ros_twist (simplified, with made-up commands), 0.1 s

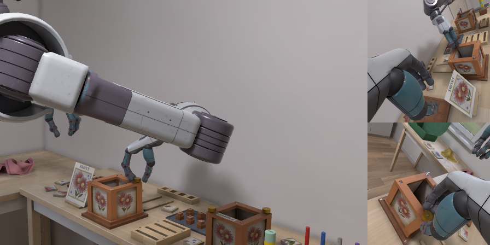R 552 131 152, -2 5 -100, -58 81 5, 27, tips 21 34 153, 33 81 155, 9 82 154. L 435 475 270, 13 -12 -98, -71 68 -17, 36, tips 22 -30 153, 34 -86 155, 9 -86 154. Base. Camera -369 -1225 652, 63 76 -18, 77 -64 2

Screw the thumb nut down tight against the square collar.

right_twist: {linear: {x: 0.000, y: 0.000, z: 0.000}, angular: {x: 0.00, y: 0.00, z: 0.00}}
right_gripper: {position: 0.027}
right_thumb: {thumb_x: 0.000, thumb_y: 0.000, thumb_z: 0.000}
right_index: {index_x: 0.000, index_y: 0.000, index_z: 0.000}
right_middle: {middle_x: 0.000, middle_y: 0.000, middle_z: 0.000}
left_twist: {linear: {x: 0.000, y: 0.000, z: 0.000}, angular: {x: 0.00, y: 0.00, z: 0.00}}
left_gripper: {position: 0.036}
left_thumb: {thumb_x: 0.000, thumb_y: 0.000, thumb_z: 0.000}
left_index: {index_x: 0.000, index_y: 0.000, index_z: 0.000}
left_middle: {middle_x: 0.000, middle_y: 0.000, middle_z: 0.000}
cmd_vel: {linear: {x: 0.000, y: 0.000}, angular: {z: 0.00}}
